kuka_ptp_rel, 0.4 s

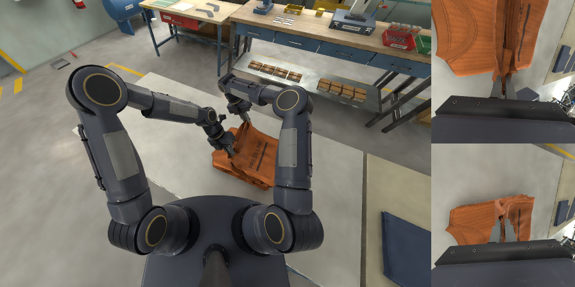R joints -4 66 26 58 -61 102 -117, 558 -162 985, -23 -50 -84, -36 -76 55, 7. L joints -10 44 20 107 2 38 1, 362 -71 984, -23 -50 -84, -36 -75 55, 7. Torso joints 580. Base. Head 0 58. Camera 43 0 1579, 53 0 -85, 0 -100 0

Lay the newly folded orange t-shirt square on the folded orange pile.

R: PTP_REL {A1 -1.16, A2 3.71, A3 -0.85, A4 -3.30, A5 -0.31, A6 -0.19, A7 -0.07}
R: GRIP(4.0)
L: PTP_REL {A1 2.75, A2 2.30, A3 -0.21, A4 0.15, A5 -0.34, A6 -1.35, A7 -2.89}
L: GRIP(5.0)
